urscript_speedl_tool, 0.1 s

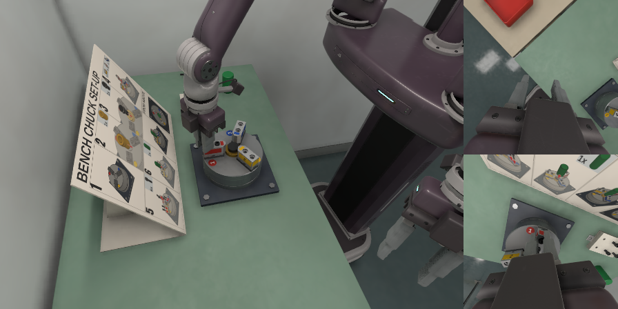R -48 498 441, 0 100 0, -70 0 71, 15. L 267 395 132, -22 94 -27, -78 -1 63, 48. Base. Camera 624, 3 77 63, 100 -4 0

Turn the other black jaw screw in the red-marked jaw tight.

speedl(in_tool([0.003, 0.007, 0.001, 0.00, -0.01, 0.94]), a=5) # right
rq_move(255) # right
speedl(in_tool([0.000, 0.000, 0.000, 0.00, 0.00, 0.00]), a=5) # left
rq_move(125) # left
set_base([0.000, 0.000, 0.00])
